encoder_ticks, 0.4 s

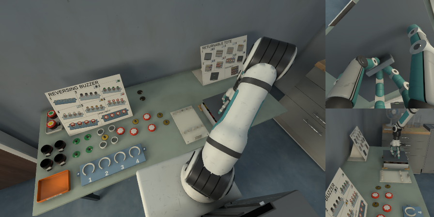R joints 51 46 93 0 40 -54, 423 -445 897, 0 0 -100, 100 5 0, 13, tips 0 -14 147, 89 -29 145, 9 11 146, -9 11 147, -89 -29 145. Torso joints 752. Base. Camera 10 160 1688, 55 -19 -82, -33 -95 0
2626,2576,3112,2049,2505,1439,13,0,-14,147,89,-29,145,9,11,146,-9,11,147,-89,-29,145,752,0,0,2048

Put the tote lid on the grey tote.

2628,2593,3104,2042,2503,1442,0,0,-6,142,89,-29,145,9,6,144,-7,5,144,-89,-29,145,752,0,0,2048
